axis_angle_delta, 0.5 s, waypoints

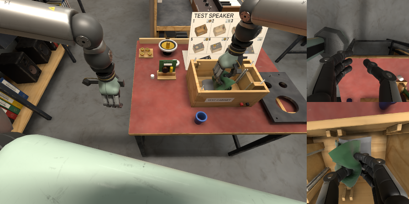R 624 -199 912, -8 -1 -100, -23 97 1, 6, tips 0 -16 146, 23 0 145, 0 8 148, -23 1 146. L 399 249 910, 0 1 -100, 99 16 0, 27, tips 0 23 145, 23 -21 147, 0 -22 147, -23 -21 147. Base. Camera 122 17 1404, 52 12 -85, 23 -97 0

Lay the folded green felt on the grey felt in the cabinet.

right position: 0.4 -1.6 -2.9; gripper: 0.0; thumb: 0.0 2.0 -0.9; index: 0.0 -0.5 -0.3; middle: 0.0 -1.5 -0.7; ring: 0.0 -0.7 -0.4
left position: 0.0 0.0 0.0; thumb: 0.0 0.0 0.0; index: 0.0 0.1 0.0; middle: 0.0 0.0 0.0; ring: 0.0 0.0 0.0
base: 0.0 0.0 0.0
